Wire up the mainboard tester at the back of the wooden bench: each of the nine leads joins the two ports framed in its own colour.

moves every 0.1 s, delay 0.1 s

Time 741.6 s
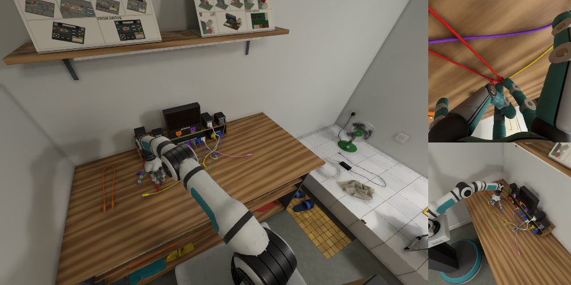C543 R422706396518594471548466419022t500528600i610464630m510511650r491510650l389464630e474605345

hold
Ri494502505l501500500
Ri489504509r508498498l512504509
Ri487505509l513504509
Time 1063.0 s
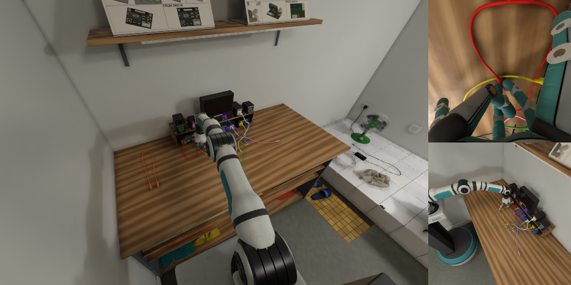C543 R476703455495600504549499587022t500528600i611463630m509511647r489510647l388464630e506607359

hold
Rm503504500
Rm503504500r498504500
Rm503504500r498505500
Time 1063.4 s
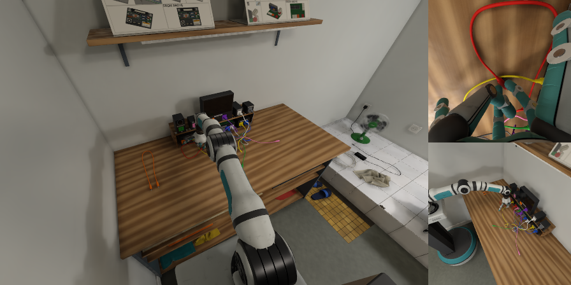C543 R476703455495600504549499587028t500528600i611463630m511515646r486514647l388464630e506607359

Rm503505500r499505499
hold
hold
Rr500502500
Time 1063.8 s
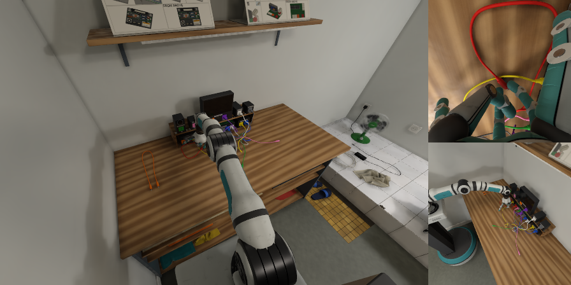C543 R476703455495600504549499587035t500528600i611463630m514519646r485518646l388464630e506607359

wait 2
R500500497503501496500
R498501496505502492500
R497501496506502491500
R498503496506502492500
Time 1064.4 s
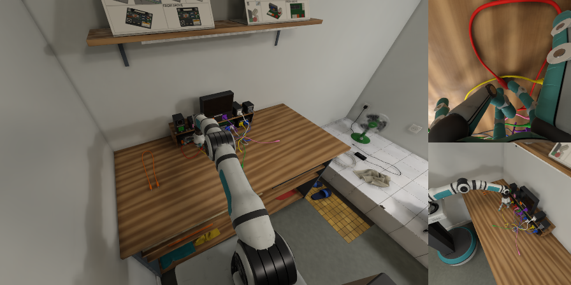C543 R479703453500600508550493586036t500528600i611463630m515520646r485520646l388464630e508604357

R499502498
R500501499
R502501499
hold
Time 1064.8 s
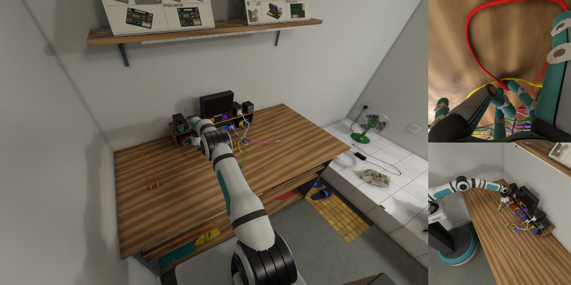C543 R475705454507599513551485585036t500528600i611463630m515520646r485520646l388464630e502603357

hold
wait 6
Rm497496500r503496500
hold
hold
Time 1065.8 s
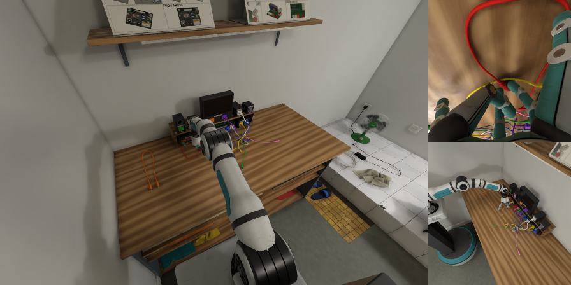C543 R475705453507599513551485585035t500528600i611463630m514519646r486519646l388464630e502603357

Rm497496500r503496500
Rm497496500r503496500
Rm497496500r503496500
Rm496496500r503496500
